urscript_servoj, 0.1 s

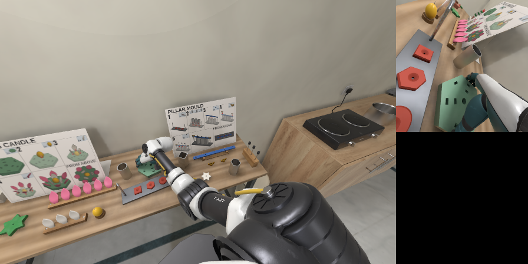R joints 33 2 61 26 -64 -58, 602 -185 15, 12 -10 -99, 66 75 0, 96, tips 15 -23 117, 21 118 116, 3 117 120, -13 116 116, -28 108 99. Torso joints 460. Base. Head -42 42. Camera 56 -59 728, 55 -49 -68, -66 -75 0
servoj([0.5681, 0.0284, 1.0617, 0.4586, -1.1122, -1.0106])
rq_move(0)
set_thumb([0.015, -0.023, 0.117])
set_index([0.021, 0.118, 0.116])
set_middle([0.003, 0.117, 0.120])
set_ring([-0.013, 0.116, 0.116])
set_little([-0.028, 0.108, 0.099])
set_torso([0.460])
set_base([0.000, 0.000, 0.0000])
set_head([-0.7251, 0.7382])

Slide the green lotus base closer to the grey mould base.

servoj([0.5626, 0.0302, 1.0700, 0.4723, -1.1261, -1.0329])
set_thumb([0.014, -0.014, 0.120])
set_index([0.021, 0.112, 0.119])
set_middle([0.004, 0.108, 0.122])
set_ring([-0.013, 0.112, 0.118])
set_head([-0.7222, 0.7384])
